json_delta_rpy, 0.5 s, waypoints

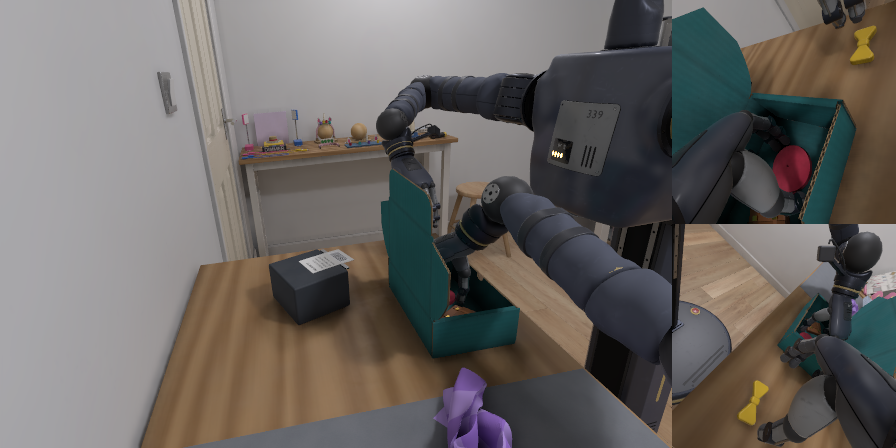R 327 -198 93, 0 0 -100, -10 99 0, 81, tips 15 -1 124, 24 94 125, 7 95 125, -10 40 66, -21 39 59. L 378 2 18, 0 0 -100, -73 68 0, 61, tips 15 -7 124, 24 -83 125, 6 -83 125, -10 -43 56, -22 -41 52. Base. Camera 674 576 413, -18 -91 -37, -97 22 -7

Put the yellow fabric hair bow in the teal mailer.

{"right": {"position": {"x": 1.6, "y": -0.9, "z": -32.9}, "thumb": {"thumb_x": 0.1, "thumb_y": 0.0, "thumb_z": 0.0}, "index": {"index_x": 0.0, "index_y": 0.2, "index_z": 0.0}, "middle": {"middle_x": 0.0, "middle_y": 0.2, "middle_z": 0.0}, "ring": {"ring_x": 0.0, "ring_y": 0.0, "ring_z": -0.4}, "little": {"little_x": 0.2, "little_y": 0.0, "little_z": 0.1}}, "left": {"position": {"x": 0.8, "y": 3.5, "z": 70.4}, "grip": 0.65, "thumb": {"thumb_x": -0.1, "thumb_y": -1.9, "thumb_z": 0.0}, "index": {"index_x": -0.1, "index_y": -2.0, "index_z": 0.0}, "middle": {"middle_x": 0.0, "middle_y": -2.8, "middle_z": 0.0}, "ring": {"ring_x": 0.1, "ring_y": 1.8, "ring_z": 7.8}, "little": {"little_x": 0.1, "little_y": 1.2, "little_z": 6.1}}, "base": {"forward": -0.4, "left": 0.0, "turn_left": 0.0}}
